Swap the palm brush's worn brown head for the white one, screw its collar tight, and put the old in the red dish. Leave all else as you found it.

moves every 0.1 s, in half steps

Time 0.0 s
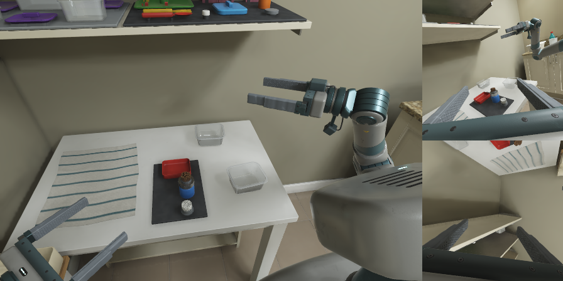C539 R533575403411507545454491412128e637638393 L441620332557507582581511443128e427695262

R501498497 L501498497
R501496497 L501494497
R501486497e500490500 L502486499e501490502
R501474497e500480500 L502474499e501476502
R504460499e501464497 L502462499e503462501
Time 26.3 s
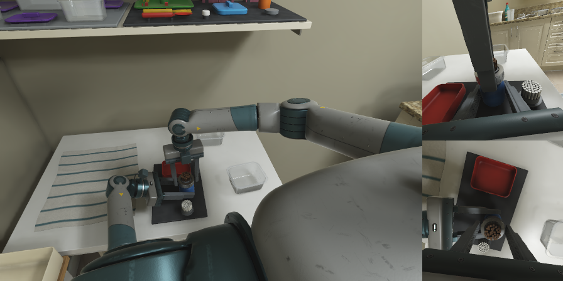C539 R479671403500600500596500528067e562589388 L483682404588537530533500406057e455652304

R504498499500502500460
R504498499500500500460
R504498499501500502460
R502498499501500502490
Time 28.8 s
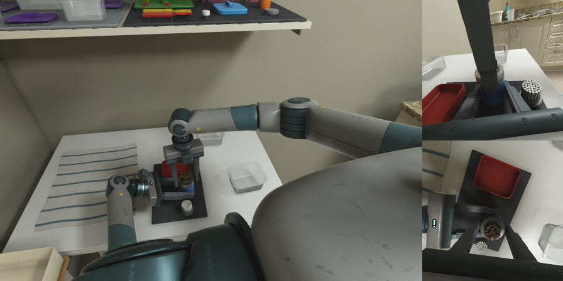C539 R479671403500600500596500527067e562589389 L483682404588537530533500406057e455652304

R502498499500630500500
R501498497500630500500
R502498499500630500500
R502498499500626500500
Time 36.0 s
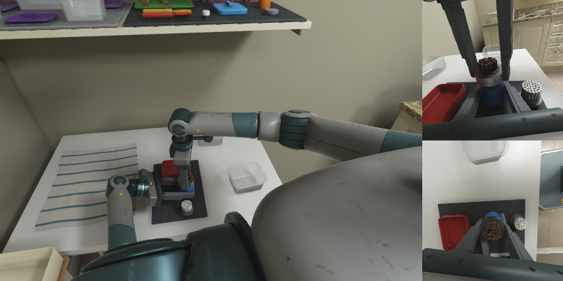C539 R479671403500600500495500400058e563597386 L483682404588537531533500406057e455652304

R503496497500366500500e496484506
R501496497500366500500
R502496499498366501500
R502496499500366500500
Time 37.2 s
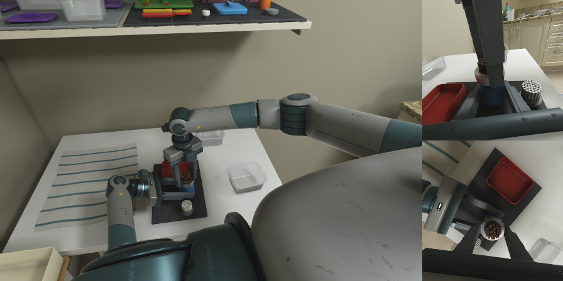C539 R479670403500600500573500568058e562587389 L483682404588537531533500406057e455652304

R504494499500410500500
R504494499500444500500
R502496499
R502498499500490500500
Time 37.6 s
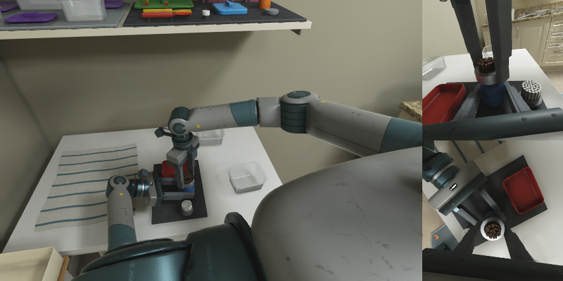C539 R479670403500600500548500588058e562585390 L483682404588537531533500406057e455652304

hold
hold
hold
R503478497e503498501 L501498497500500500515
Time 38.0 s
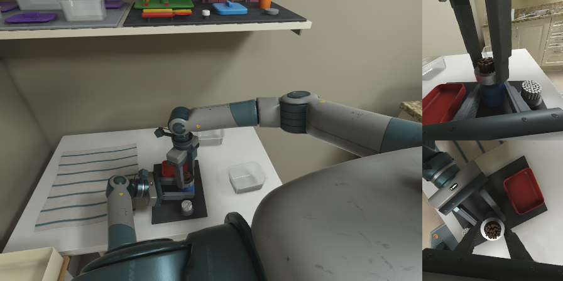C539 R479670403500600500547500588058e562585390 L483682404588537531533500406058e455652304

R503456497
R504432499
R507424497
R531432491
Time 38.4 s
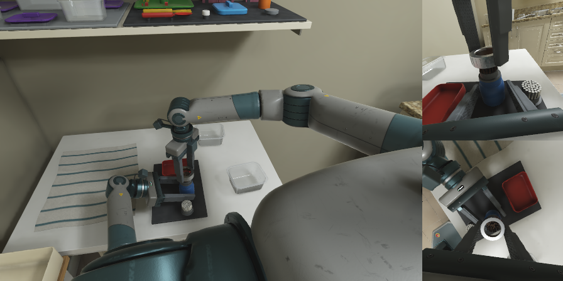C539 R480660403500600500547500588058e563581391 L483683404588537530533500406072e455652304

R559446482 L502494499501500502500
R589462475 L502482499497494508500
R606472470 L502466499493488515497
R606482469 L499450498490480523500
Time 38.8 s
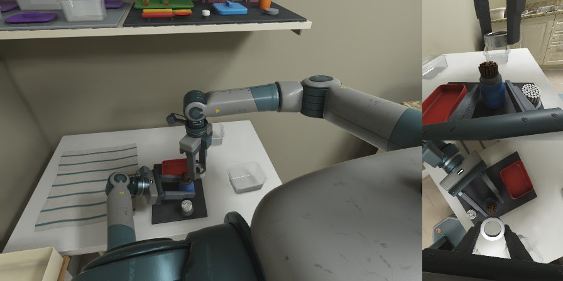C539 R493654399500600501547500588058e576577397 L483680404584542533537499407069e454653302

R594486471 L495440498487476528500e499508475
R573490477 L493436498486476531500
R554492484 L493438498485476529497
R533496490 L496448500488480524500
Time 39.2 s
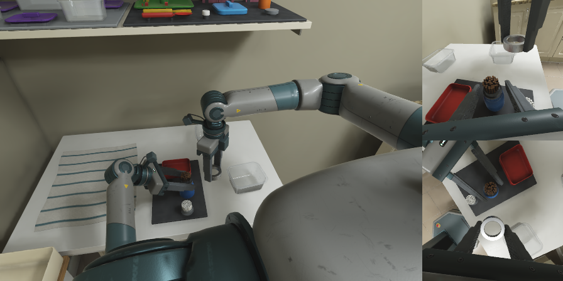C539 R505652396500600500547500588058e589576400 L482670404571559539549499413066e454654298

L497460499492484518500
R507498497 L499474498
hold
hold
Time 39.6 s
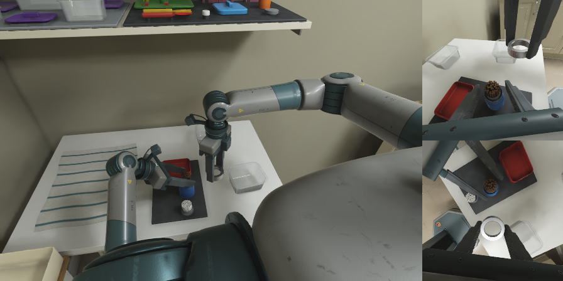C539 R506652395500600500547500588058e590576400 L482666404565564541554500416066e453653298

L502496499500500500500
L502498499
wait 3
L503500497
hold
hold
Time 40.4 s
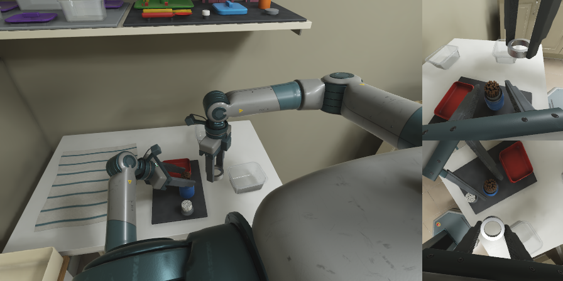C539 R506652395500600500547500588058e590576400 L482666404565564541554500416066e453653298

hold
L502498499500500500460
L502498499500500500460
L502498499500500500460
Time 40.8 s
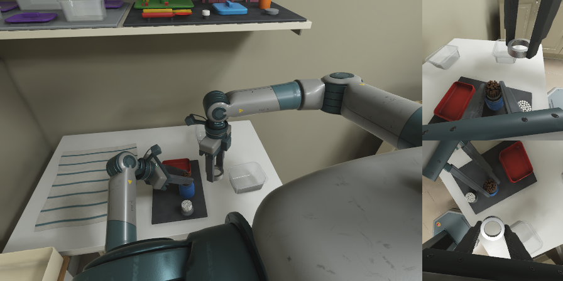C539 R506652395500600500547500588058e590576400 L482666404565564541554500416037e453653298

L501498497501500502463
L501494497
L500476500
L500460504500496500500e499494520
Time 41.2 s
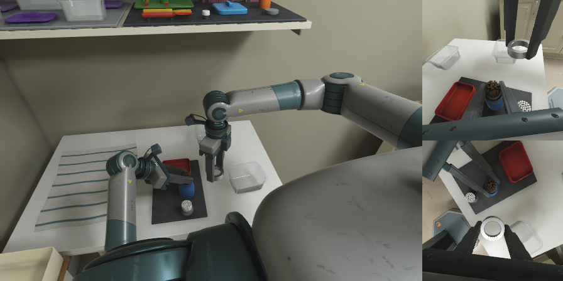C539 R506652395500600500547500588058e590576400 L482665404564564542554500416037e452653298

L491458522500486500500e507494525
L482470543500474500500e518498525
L475484563500462500500
L470494573500456500500
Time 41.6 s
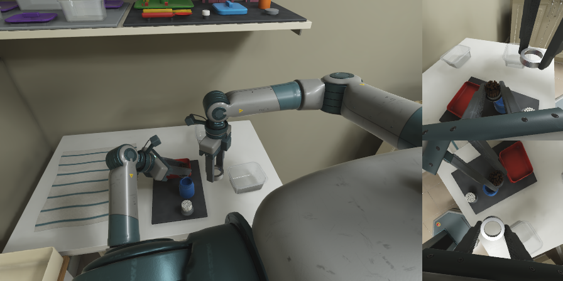C539 R506652395500600500547500588058e590576400 L478660411558564550566500425037e454653301

L467496577500454500500
L465498577500452500500e541502529
L463502578501452502500e546502532
L463510578501454502500e549500533
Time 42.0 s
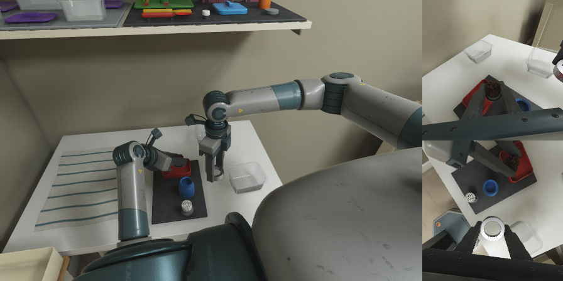C539 R506652395500600500547500588058e590576400 L472661424543564563583499444037e460653306

L467532572501464502500
L474552561503476501500
L481560546
L486552531
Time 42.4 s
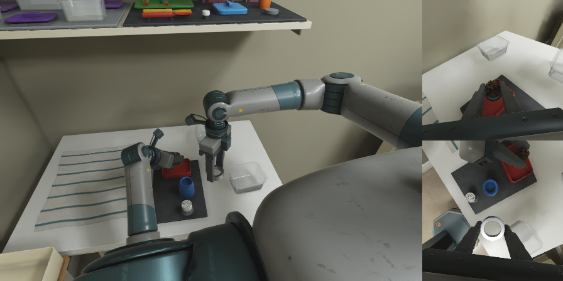C539 R506652395500600500547500588058e590576400 L468669434534564569590500456037e465653309

L493532515
hold
L500502500
hold
hold
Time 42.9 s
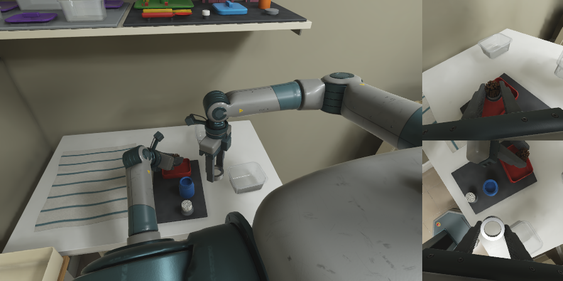C539 R506652395500600500547500588058e590576400 L467672436534564569590500456037e465653310

hold
hold
L500496500
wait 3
L501510497
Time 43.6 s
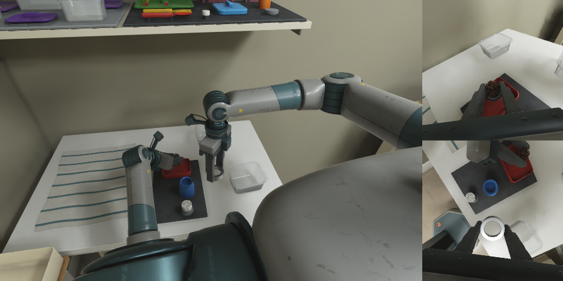C539 R506652395500600500547500588058e590576400 L467672436534564569590500456037e465652310

L501524497
L501538497e510504498
L502542499
L502536499
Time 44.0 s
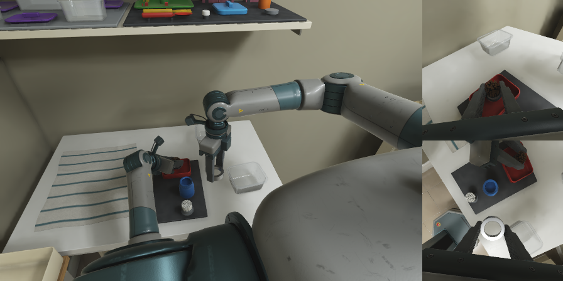C539 R506652395500600500547500588058e590576400 L467678436534564569590500456037e466653309

L501528497
L501514497
hold
hold
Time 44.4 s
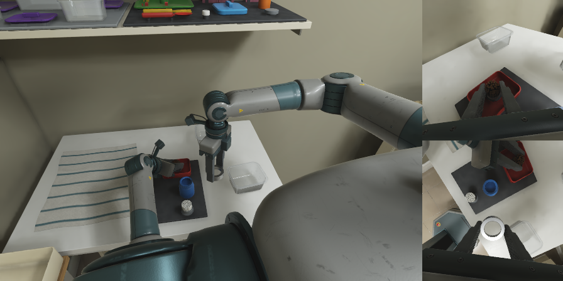C539 R506652395500600500547500588058e590576400 L467681436534564569590500456037e466654308

hold
L502498499500500500516
hold
hold
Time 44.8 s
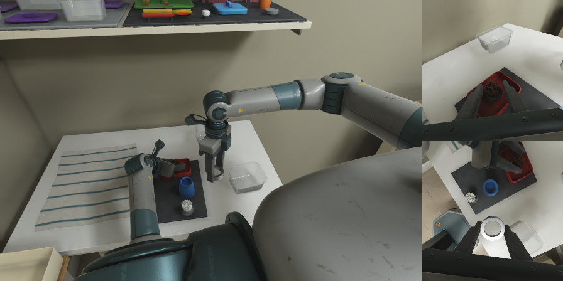C539 R506652395500600500547500588058e590576400 L467681436534564569590500456053e466654309

hold
L501494497
L501478497
L501458497
L501438497
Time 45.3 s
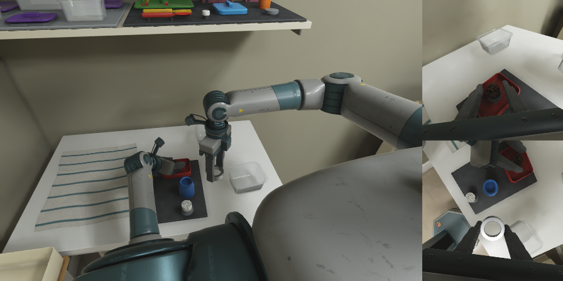C539 R506652395500600500547500588058e590576400 L467677436534564569590500456053e466653309

L502428495e494490517
L506428481e499496509
L513434465500498500500e503504492
L520450435500496500500e511520462
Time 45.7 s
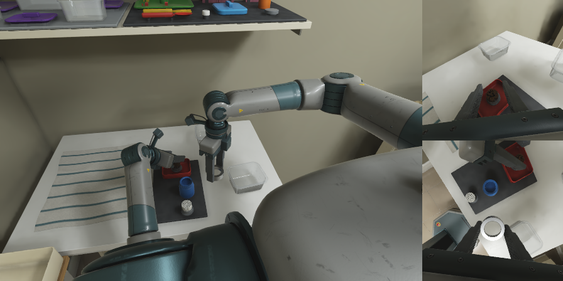C539 R506652395500600500547500588058e590576400 L468666433533564569590500457053e465653309

L527470408502494499500e519532431
L532484387e527540407
L535492378504494499500e531540394
L536496375502494499500e535536388
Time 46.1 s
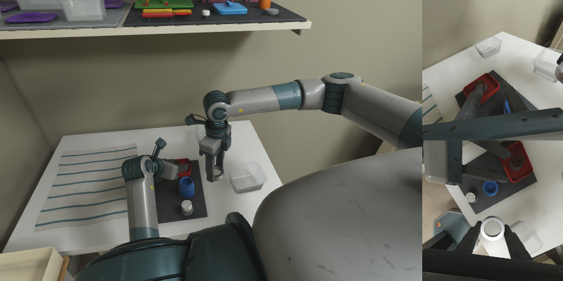C539 R506652395500600500547500588058e590576400 L473663415531563571592501460053e469659296

L537500373501494497500e538532385
L538498374501494497500e540526384
L537502377501494497500e541520382
L534516391502496499500e539514389
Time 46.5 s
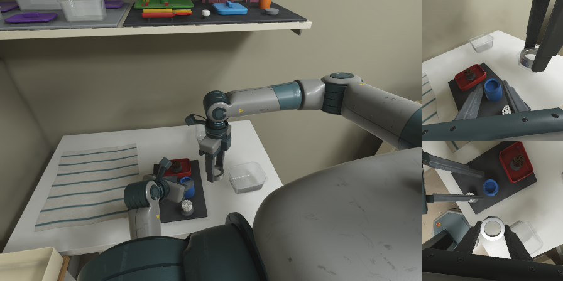C539 R506652395500600500547500588058e590576400 L479663395528562573593500464053e476664276

L528532410e536508399
L519542437
L513542461
L507528480
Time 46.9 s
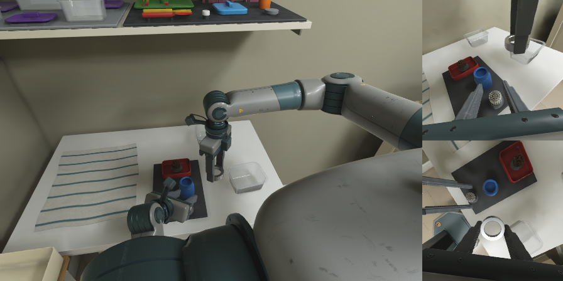C539 R506652395500600500547500588058e590576400 L482670385528562573593500464053e481665261

hold
hold
L501500497
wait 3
L501514497
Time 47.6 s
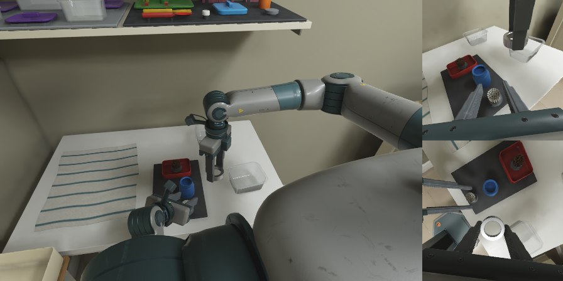C539 R506652395500600500547500588058e590576400 L482671384528562573593500464053e482665259

L501528497
L501542497
L499546498
L499542498
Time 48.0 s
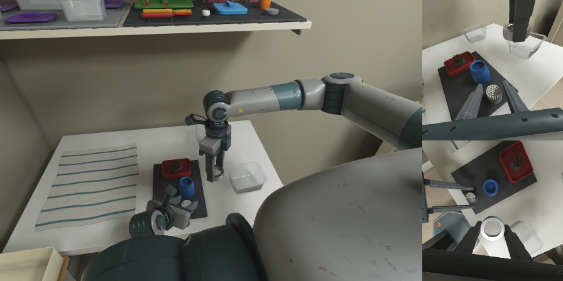C539 R506652395500600500547500588058e590576400 L482677384528562573593500464053e482664257

L499534498
L501520497
hold
hold
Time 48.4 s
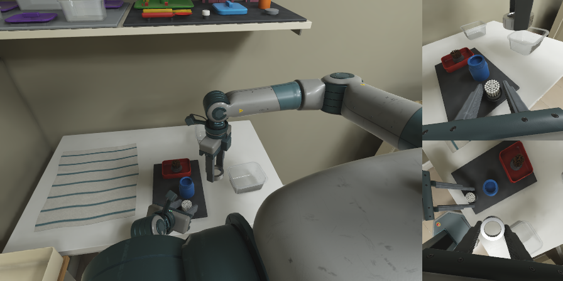C539 R506652395500600500547500588058e590576400 L482681384528562573593500464053e482664255

hold
L500498500500500500460
L500498500500500500460
L499498498500500500460
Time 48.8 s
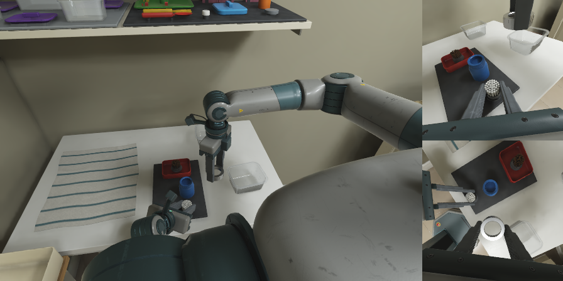C539 R506652395500600500547500588058e590576400 L482681384528562573593500464037e482664255

L501498497
L501494497
L502476499
L502456499
L502436499e497502527
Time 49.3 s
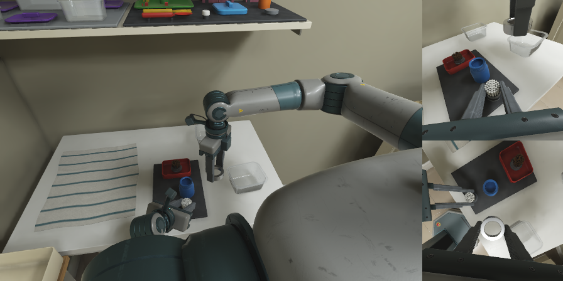C539 R506652395500600500547500588058e590576400 L482677384528562573593500464037e482664256

L502424499
L501418504500504500500
L502420510500510500500
L500436523500520500500
